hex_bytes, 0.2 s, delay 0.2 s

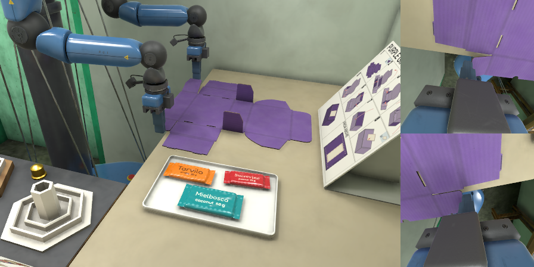R -104 472 764, 5 100 -2, -29 0 -96, 0. L 2 440 1111, 4 100 -7, -29 -5 -96, 0. Base. Camera 483, 2 54 84, 100 -4 0

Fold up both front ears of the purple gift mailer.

800800800800800800FFF7FF9948237C38037EFFFF800800800
